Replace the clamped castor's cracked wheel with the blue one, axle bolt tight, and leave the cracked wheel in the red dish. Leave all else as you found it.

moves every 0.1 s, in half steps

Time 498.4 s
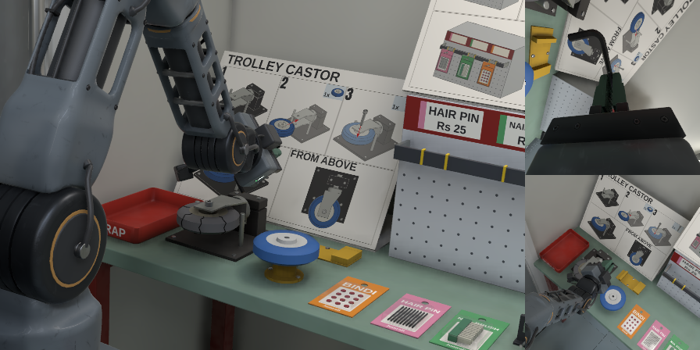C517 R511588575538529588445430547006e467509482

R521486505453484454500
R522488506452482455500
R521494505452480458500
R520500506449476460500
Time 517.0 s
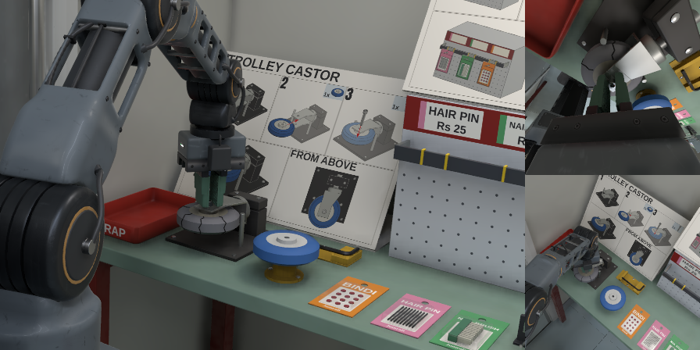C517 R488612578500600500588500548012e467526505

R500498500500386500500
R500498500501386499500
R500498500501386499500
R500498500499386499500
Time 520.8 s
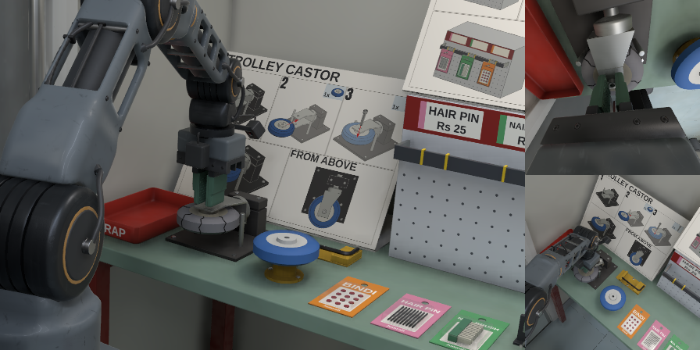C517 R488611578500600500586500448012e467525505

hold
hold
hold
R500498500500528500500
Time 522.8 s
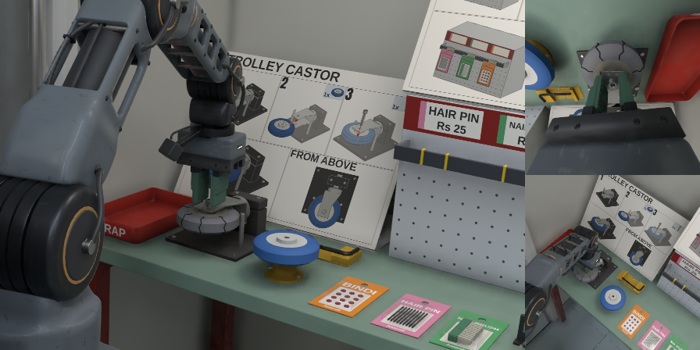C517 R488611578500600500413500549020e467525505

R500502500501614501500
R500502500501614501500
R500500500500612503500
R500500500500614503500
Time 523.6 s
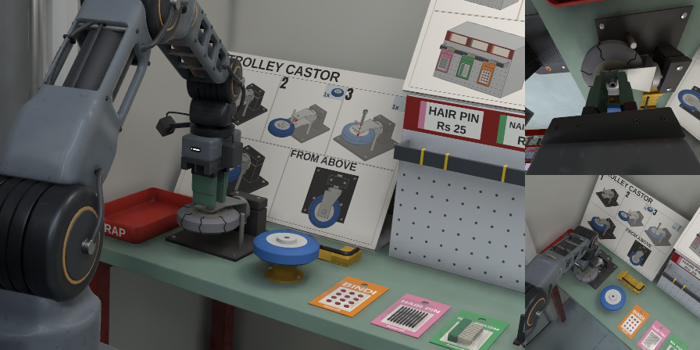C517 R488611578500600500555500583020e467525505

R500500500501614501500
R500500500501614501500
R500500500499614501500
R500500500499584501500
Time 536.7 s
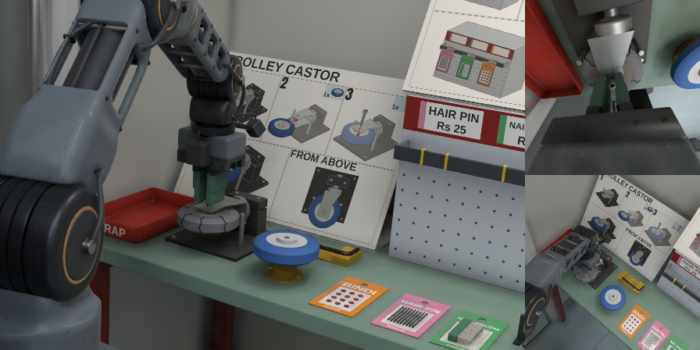C517 R488611578500600500586500449012e467525504

hold
R500500500
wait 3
R500500500500500500510
R500500500500500500508
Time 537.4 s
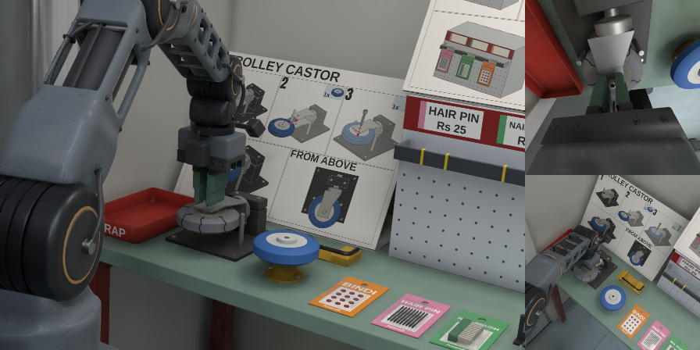C517 R488611578500600500586500448012e467525505

hold
hold
R500500500500502500500
R501498499500532500500
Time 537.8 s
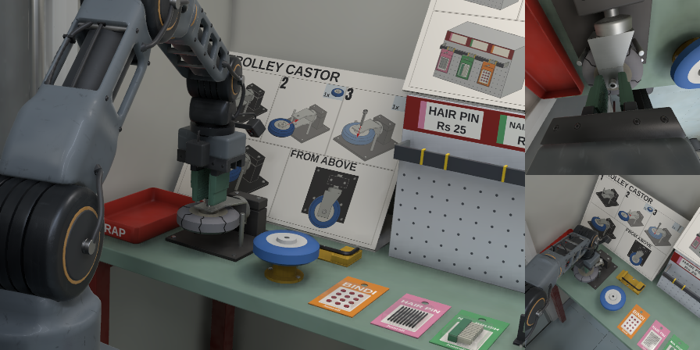C517 R488611579500600500584500446020e467525505

R501496499499572501500
R500498497500594503500
R500500500501598501500
R500500500500598500500
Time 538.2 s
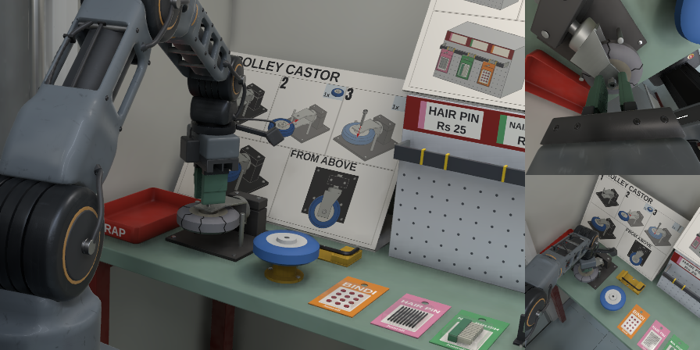C517 R488610578500600500533500406020e467525504

R500500500500598500500
R500502500500598500500
R500502500500598500500
R500500500500598503500
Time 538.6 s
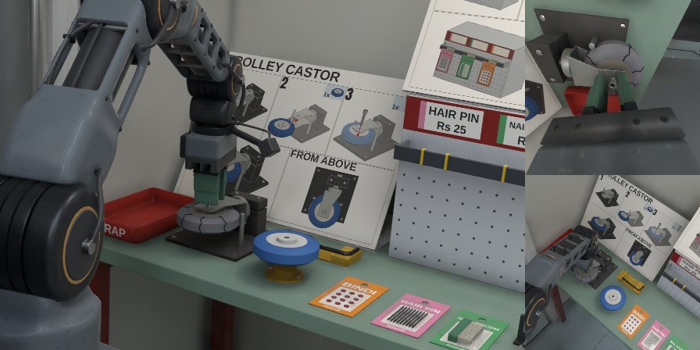C517 R488611578500600500464500407020e467525504

R500500500501598501500
R500500500500600500500
R500502500500596500500
R500502500500566500500
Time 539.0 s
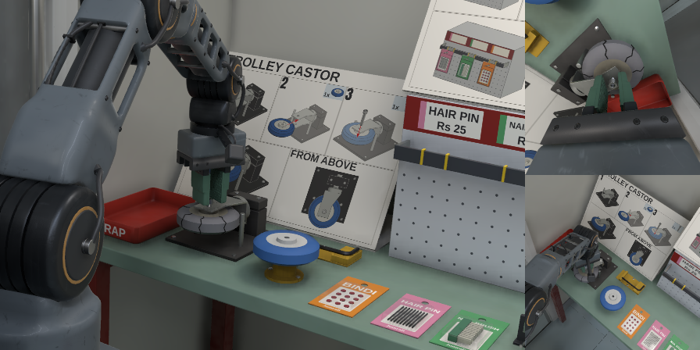C517 R488611578500600500413500451020e467525504

R500500500500530500500
hold
R500500500501500501480
hold
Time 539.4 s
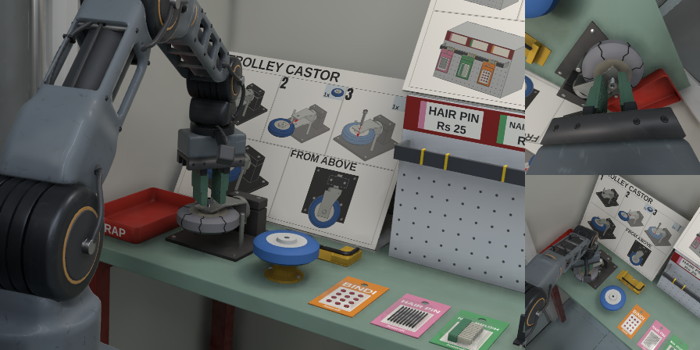C517 R488611578500600500410500457020e467525504

hold
hold
hold
hold
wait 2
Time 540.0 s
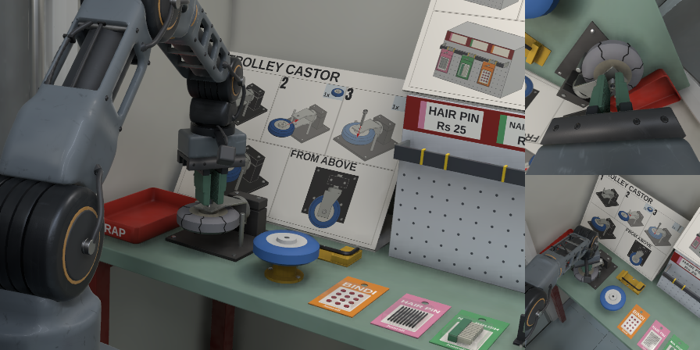C517 R488611578500600501410500456012e467525504

R500498500499460499500
R500498500499420499500
R500498500500402500500
R500498500500402500500
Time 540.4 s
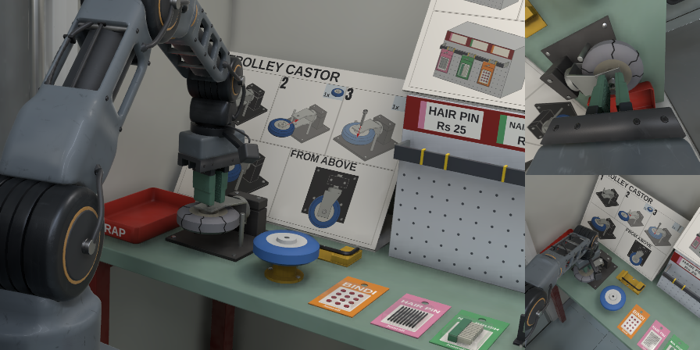C517 R488611578500600500438500421012e467525504

R500498500500402500500
R500496500500402497500
R500496500501402499500
R500496500500402500500
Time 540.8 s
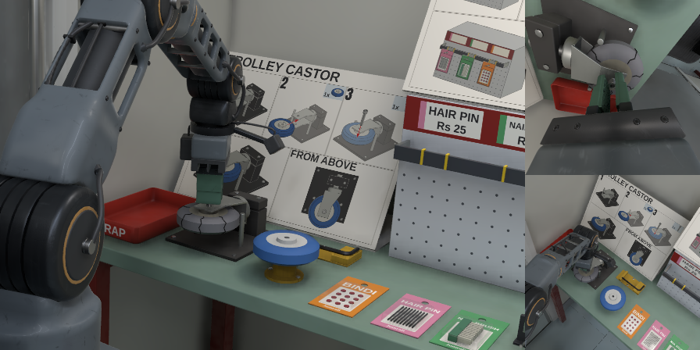C517 R488611578500600500505500400012e467525504

R500496500500402500500
R500496500501400499500
R500494500501402499500
R500496497499408499500
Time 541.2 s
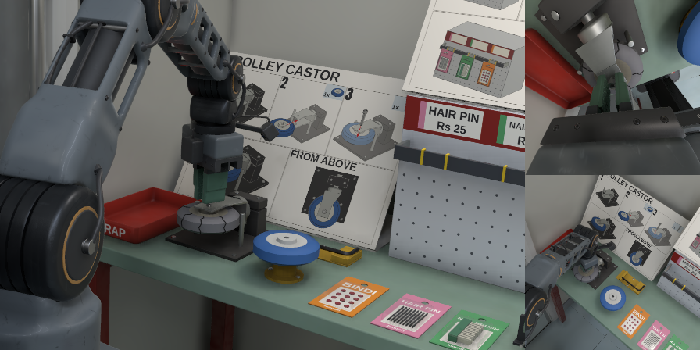C517 R488610578500600500562500422012e467525504

R500500500499440499500
hold
hold
hold
R501498499
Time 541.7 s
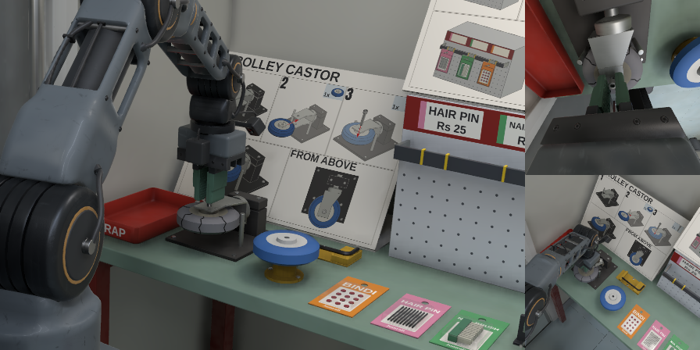C517 R488610578500600500585500448012e466525504

R501492499500502500500
R500480500500516500500
R500470500500534500500
R500462500501560501500
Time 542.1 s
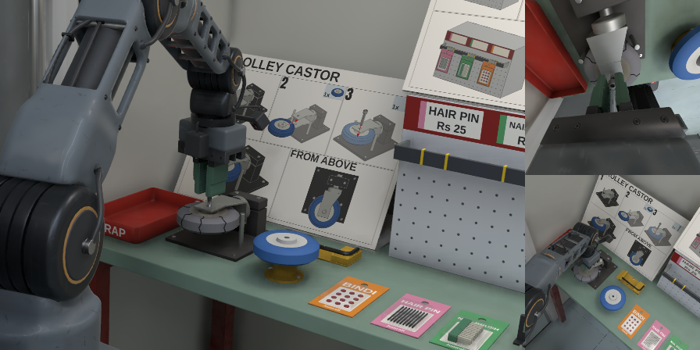C517 R488606578500600500579500438012e466524503

R500456500501582501500
R503456500499596501500
R507460499499602501500
R523474495500602500500
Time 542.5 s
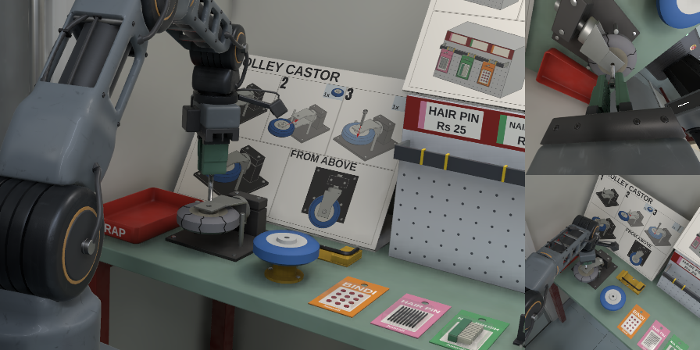C517 R489598578500600500525500403012e466522501

R538484494500602500500
R550494494501602501500
R555502494501602501500
R557504493500602500500
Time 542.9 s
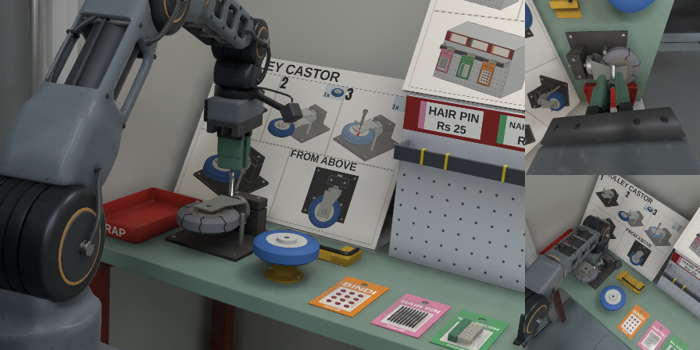C517 R498596577500600500453500412012e470522501

R558504494500602500500
R555506494500602500500
R550514494500602500500
R535530497500602500500
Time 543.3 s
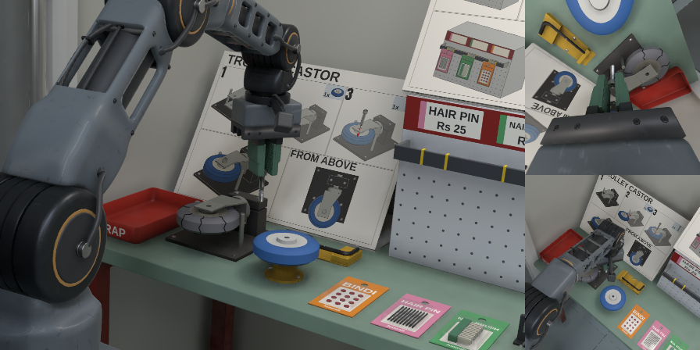C517 R510598576500600500406500467012e475526502

R520548498501600501500
R507560499501598501500
R501566499500590500500
R500560500500566500500
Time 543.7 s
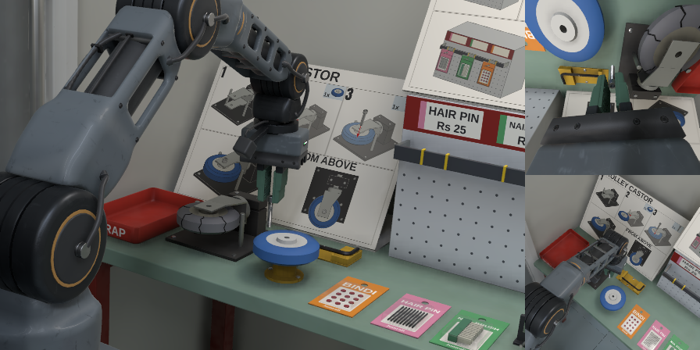C517 R512609576500600500407500536012e477530504

R499550501500540500500
R500532500500518500500
R500518500500506500500
hold
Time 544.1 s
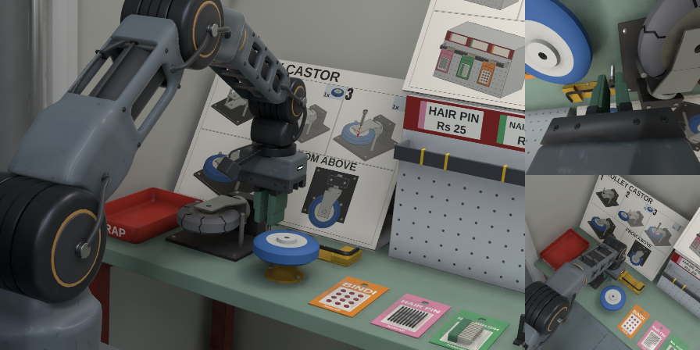C517 R512617576500600500415500552012e478532506

hold
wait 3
R500502500
R500506500
R500508500
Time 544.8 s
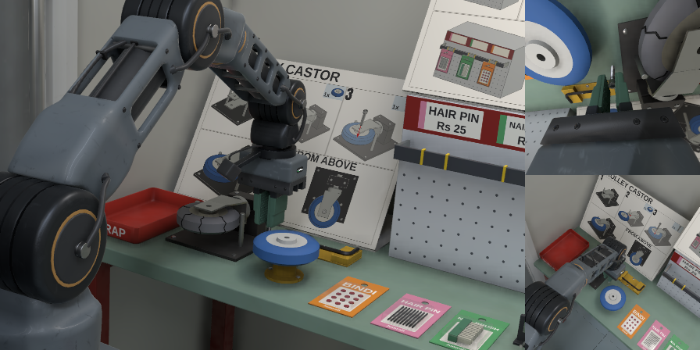C517 R512618576500600500415500552012e478533506

R500506500
R500506500
R500506500
R500506500
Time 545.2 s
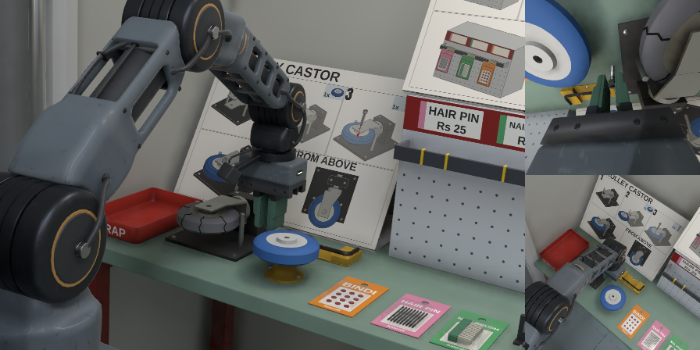C517 R512619576500600500415500552012e479533507

R500500500
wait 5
R500500500500500500514
hold
hold
hold
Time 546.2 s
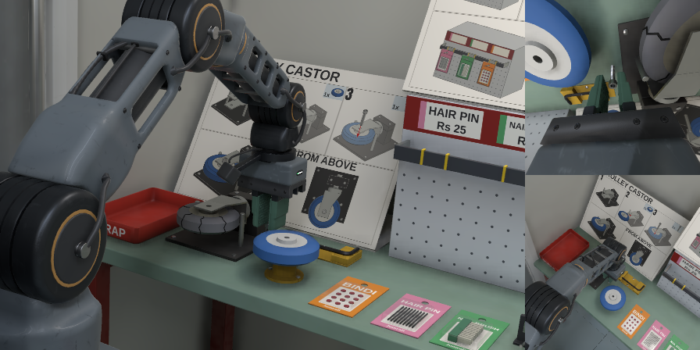C517 R512619576500600500415500552022e479533507

hold
hold
hold
R500498500
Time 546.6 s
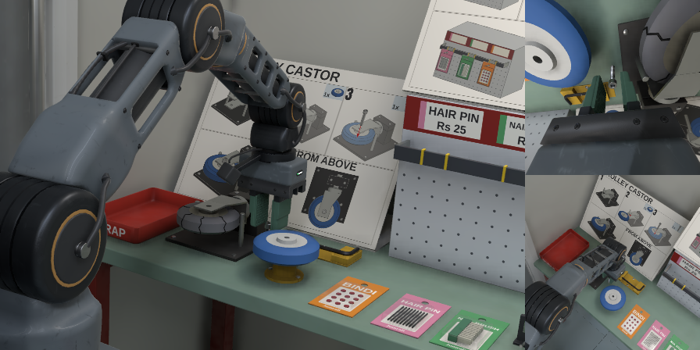C517 R512619576500600500415500552026e479533507

R500494500
R500482500
R500470500500500500540
R493460498501500501540
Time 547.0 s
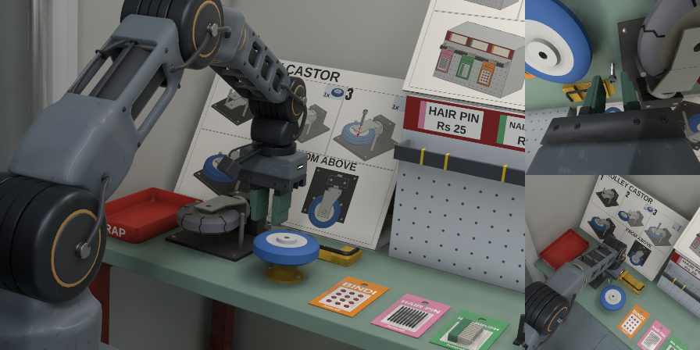C517 R512615576500600500415500552026e478532506

R482458495501500501540
R463470491500500500540
R448484489500500500540
R438494487500500500540
